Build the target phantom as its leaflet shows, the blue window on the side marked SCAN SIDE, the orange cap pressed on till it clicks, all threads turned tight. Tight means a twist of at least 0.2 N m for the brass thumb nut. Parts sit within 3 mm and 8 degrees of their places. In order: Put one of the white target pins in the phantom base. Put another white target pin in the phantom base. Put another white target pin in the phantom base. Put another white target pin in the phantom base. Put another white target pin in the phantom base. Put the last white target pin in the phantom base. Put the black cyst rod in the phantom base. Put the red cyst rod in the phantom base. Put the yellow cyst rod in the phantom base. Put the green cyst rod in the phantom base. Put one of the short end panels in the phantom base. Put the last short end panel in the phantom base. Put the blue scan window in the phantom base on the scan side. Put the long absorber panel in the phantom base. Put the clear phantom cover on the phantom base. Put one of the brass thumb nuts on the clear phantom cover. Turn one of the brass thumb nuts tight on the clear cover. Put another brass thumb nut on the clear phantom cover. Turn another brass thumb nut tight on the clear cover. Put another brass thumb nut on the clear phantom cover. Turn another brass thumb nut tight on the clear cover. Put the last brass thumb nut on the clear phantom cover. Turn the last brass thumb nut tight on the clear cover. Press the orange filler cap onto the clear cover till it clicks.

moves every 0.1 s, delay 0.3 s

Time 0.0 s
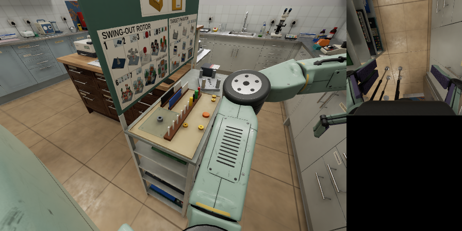C541 R628582312500600500582500443120e541545318 E534540

hold
R496500499
R489500497
R478499495
R467498492
R458498490
R454498489e457495508
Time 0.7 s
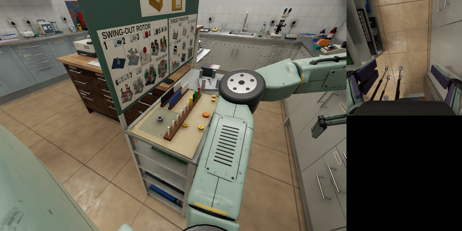C541 R623582311500600500582500443120e536544320 E534540

R454498489e458495505
R456498489e460497503
R464498491
R475499494
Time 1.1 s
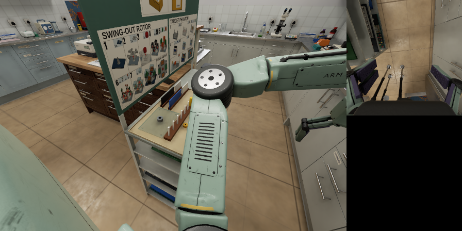C541 R605582306501600501582500443120e519543323 E534540

R487499497
R495500499
hold
hold
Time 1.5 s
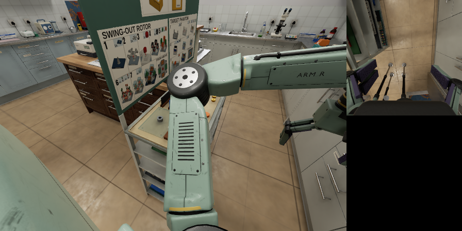C541 R594581304501600500582500443120e508543324 E534540

R500500500
E491501
E468504
E436507
E402511
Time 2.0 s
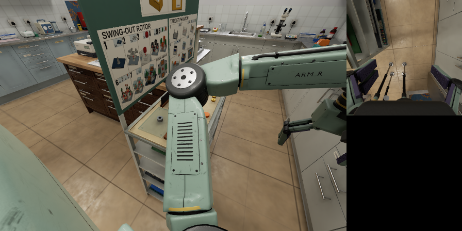C541 R593581304500600500582500443120e508543324 E534540

E376514
E362516
E362516
E378514
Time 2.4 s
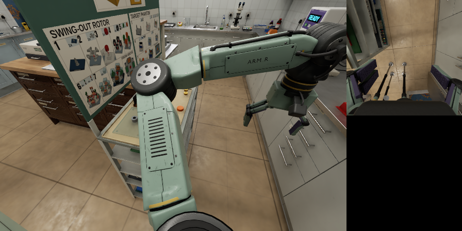C544 R562580332500600500597500475120e475542322 E514543

E405511
E441507
hold
hold
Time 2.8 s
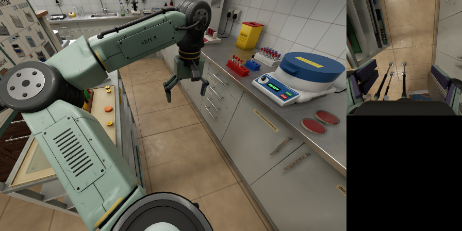C547 R498579350500600500596500529120e429541297 E483546

hold
hold
hold
hold
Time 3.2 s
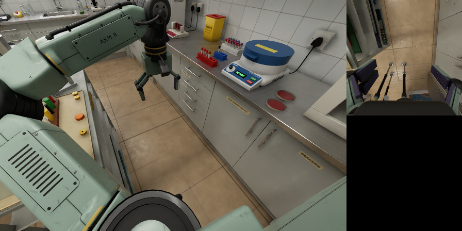C548 R486578350500600500592500538120e423540289 E477547

hold
B501499501
B503496504
B505493507
B507491511
B509488514
B511485517
B513482519
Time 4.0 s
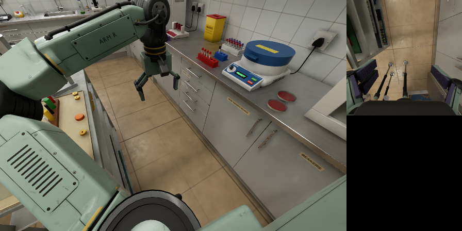C548 R486578350500600500592500539120e423540289 E477547

B515480522
B517477526
B519475529
B521472531
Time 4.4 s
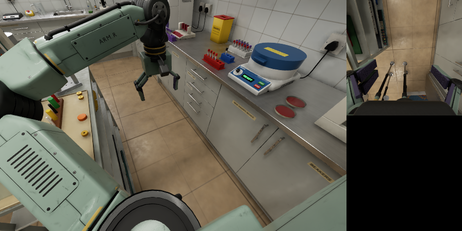C548 R486578350500600500592500538120e423540290 E477547

B523470533
B525469535
B526467537
B527465539
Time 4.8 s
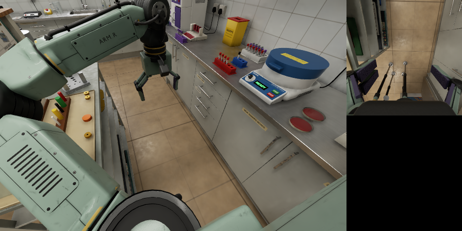C548 R486578350500600500592500538120e423540290 E477547

B528463542
B530462544
B532460546
B532460546
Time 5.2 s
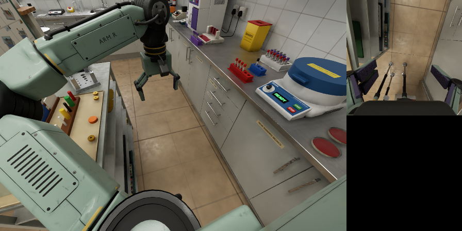C548 R486578350500600500592500539120e423541290 E477547

B533458547
B534457548
B535456550
B535456550
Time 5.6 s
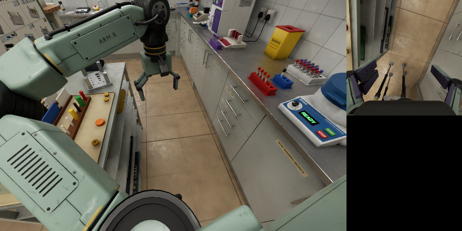C548 R486578350500600500592500538120e423540290 E477547

B535456551
B536455553
B536455552
B536455551
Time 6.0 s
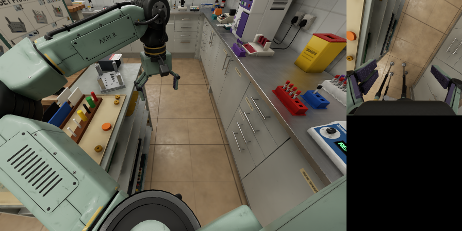C548 R486578350500600500592500538120e423540289 E477547

B536455551
B535456550
B534457549
B534457549
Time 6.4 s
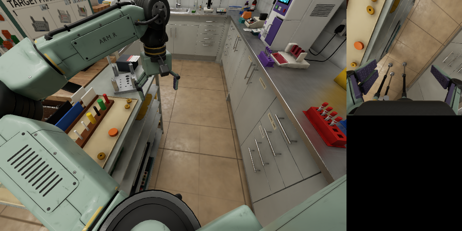C548 R486578350500600500592500539120e423541290 E477547

B533458548
B532459546
B531461545
B530462543
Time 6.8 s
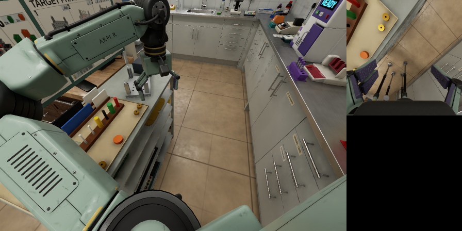C548 R486578350500600500592500539120e423541290 E477547

B528464541
B527465539
B526466538
B525468536
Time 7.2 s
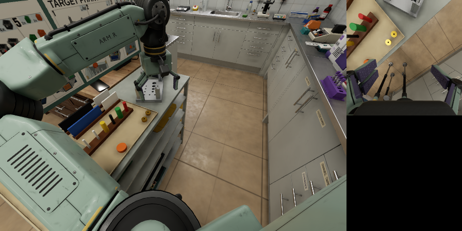C548 R486578350500600500592500538120e423540290 E477547

B522472532
B521473531
B519475528
B517478525
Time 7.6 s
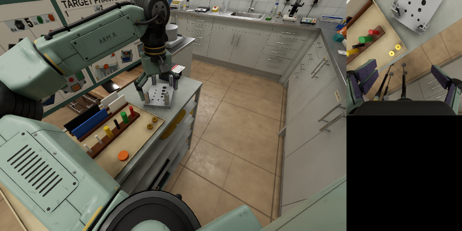C548 R486578350500600500592500538120e422540290 E477547

B515480522
B512483519
B510485516
B509488513
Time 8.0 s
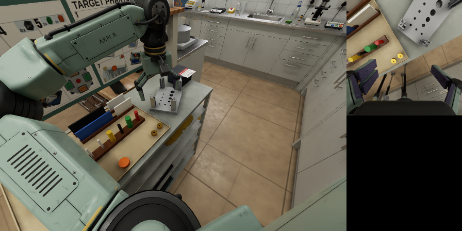C548 R486578350500600500592500538120e423540290 E477547

B507491510
B505494507
hold
B501499501
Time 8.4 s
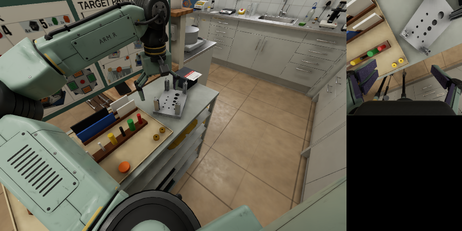C548 R486578350500600500592500538120e423540289 E477547

B501497500
B503493500
B505489500
B507485500
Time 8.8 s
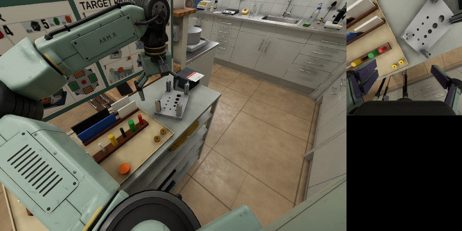C548 R486578350500600500592500538120e423540290 E477547

B508482500
B510479500
B511476501
B513473501
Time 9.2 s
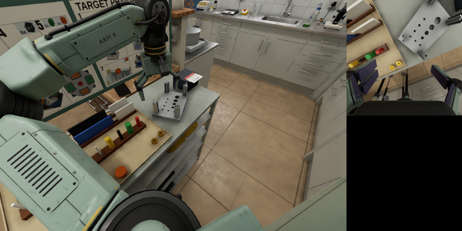C548 R486578350500600500592500538120e423540289 E477547

B514469500
B516466500
B517464500
B517463500
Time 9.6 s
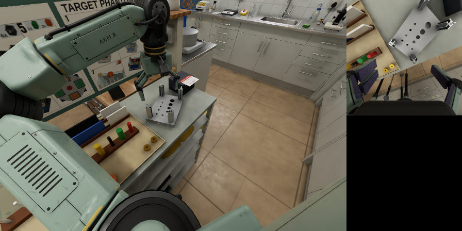C548 R486578350500600500592500538120e424540291 E477547

B518461500
B519459501
B520457501
B521456500
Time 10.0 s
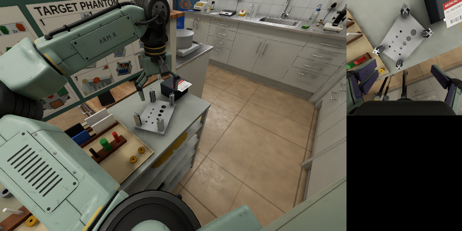C548 R486578350500600500592500538120e423540289 E477547

B521455500
B520455500
B521455501
B521454501
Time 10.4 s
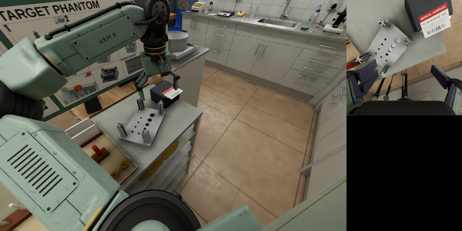C548 R486578350500600500592500538120e425540291 E477547

B521455500
B521455500
B520457500
B520457501
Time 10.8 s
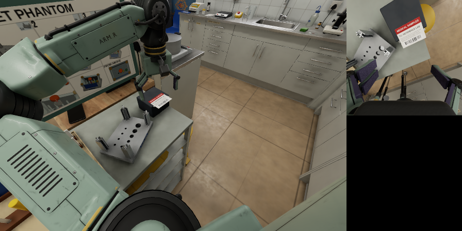C548 R486578350500600500592500538120e425540291 E477547

B519460500
B518461500
B517463500
B516465501
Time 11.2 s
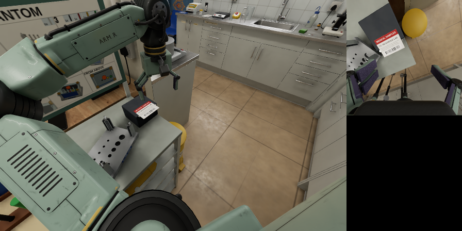C548 R486578350500600500592500538120e424540291 E477547

B515468501
B513471500
B512474500
B511477500
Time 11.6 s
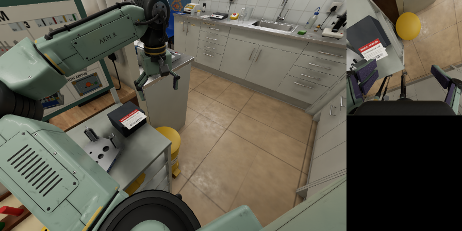C548 R486578350500600500592500538120e424540291 E477547

B510480500
B508484500
B506487500
B504491500
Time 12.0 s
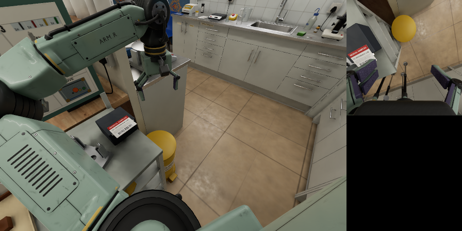C548 R486578350500600500592500538120e423540289 E477547

B502494500
B501497501
B500500505
B500501512
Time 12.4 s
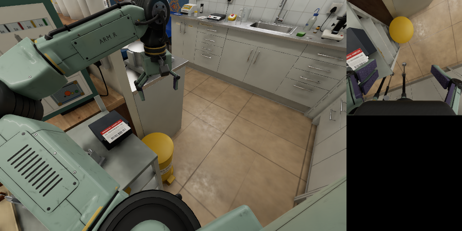C548 R486578350500600500592500538120e423540289 E477547

B499500521
B499500530
B499500537
B500500544
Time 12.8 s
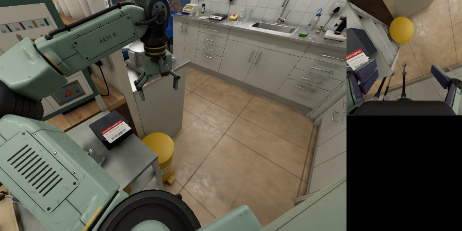C548 R486578350500600500592500538120e423540289 E477547

B499500552
B499501558
B499501563
B499501568
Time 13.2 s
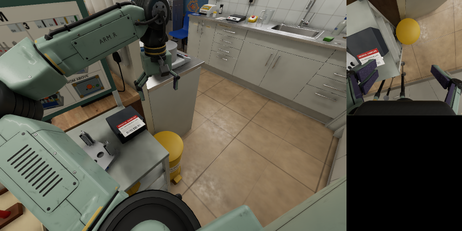C548 R486578350500600500592500539120e421540287 E477547

B498500574
B498500578
B498501579
B499501579
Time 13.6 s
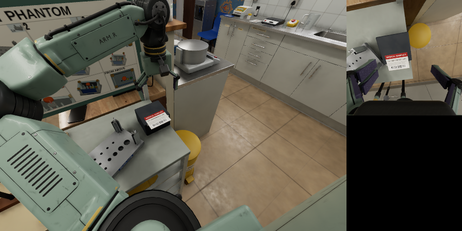C548 R486578350500600500592500538120e420540286 E477547

B499501580
B498501581
B498501581
B498500578
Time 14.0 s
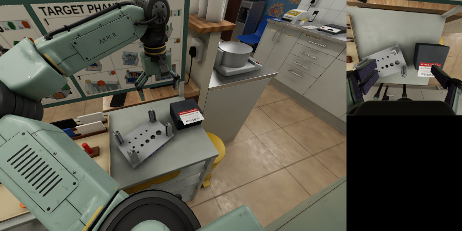C548 R486578350500600500592500539120e420541287 E477547

B499500576
B499501571
B499501566
B498501561
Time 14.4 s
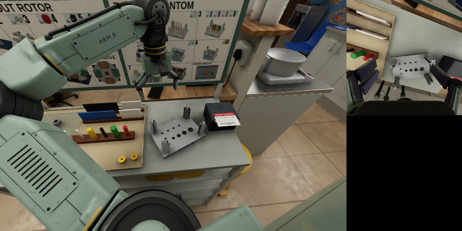C548 R486578350500600500592500539120e420541287 E477547

B498500555
B499500550
B500500541
B500501535
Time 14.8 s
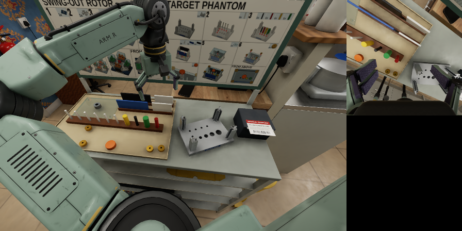C548 R486578350500600500592500538120e421541287 E477547

B499501527
B499500519
B500500510
hold
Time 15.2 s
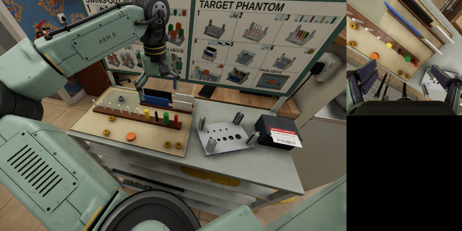C548 R486578350500600500592500538120e422541288 E477547

hold
hold
hold
R494501502500506500460
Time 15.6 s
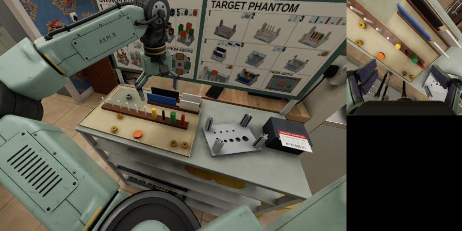C548 R486578350500600500592500538120e423540289 E477547

R485502505500514500460
R475503509500523500460
R466505512500532500460e489521498
R461506513500536500460e490510491
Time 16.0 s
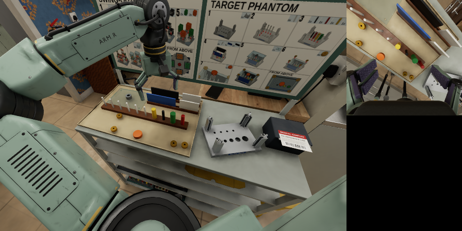C548 R484579350500600500594500533118e422543289 E477547

R459505514500538500460e492504489
R459505514500539501460e494500489
R460506514500539501460e495502492
R459505514501539501460e495503493
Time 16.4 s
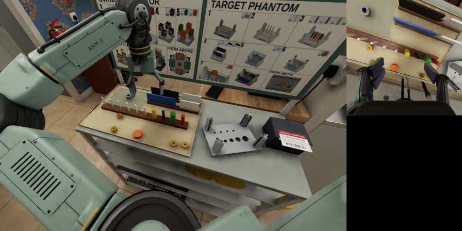C548 R470581355501600500599499486085e417548287 E477547

R459505514501538500464e496501493
R459505514500539500500e497503496
R459505514500539501500e498506500
R460506514501539501500e500500500
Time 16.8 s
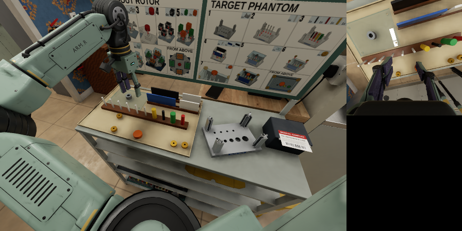C548 R452583361500600500576500435049e415549284 E477547

R460506514501539501500e500501501
R460505514501538501500e500506505
R461506514500538500500e502507508
R462511514500537500500
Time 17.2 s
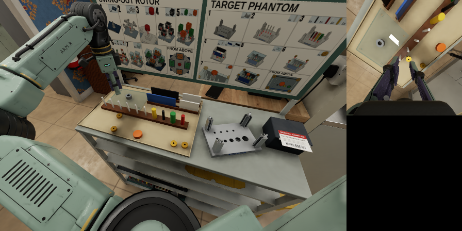C548 R435585368500600500528500404027e415551284 E477547

R468514512501531501500
R480516507501520501500
R492516503501509501500
R498513501
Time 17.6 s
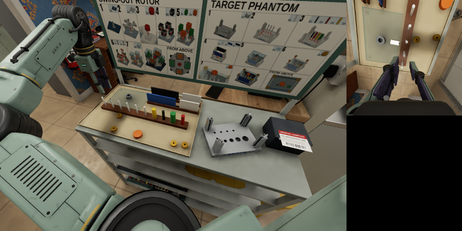C548 R418589373501600499474500403027e416555288 E477547

R500509501
R500505501500500500500
R500503500
hold
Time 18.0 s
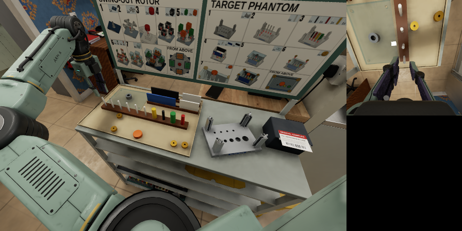C548 R414594375500600500462500407027e415558288 E477547

hold
hold
R501509500
R501519499e496506496
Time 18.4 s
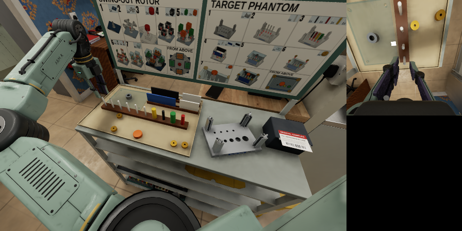C548 R414596375500600500462500408027e414559288 E477547

R501524499
R500521499
R500513500
R500505500
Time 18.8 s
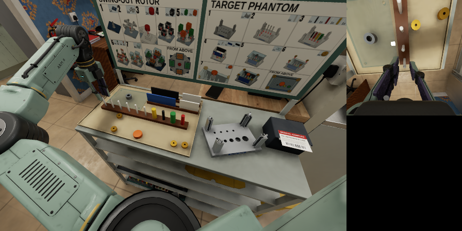C548 R415601375500600500462500407027e414560287 E477547

hold
R500500500500500500474
hold
hold
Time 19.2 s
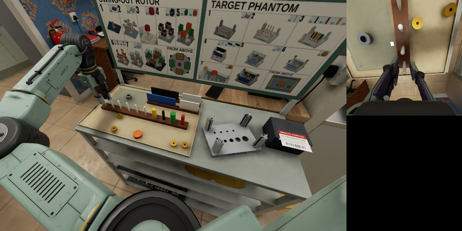C548 R415606375500600500462500407027e413563286 E477547

hold
hold
hold
hold
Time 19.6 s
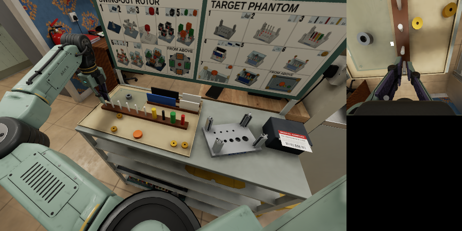C548 R415606375500600500462500407008e413564286 E477547

hold
hold
hold
R500491500
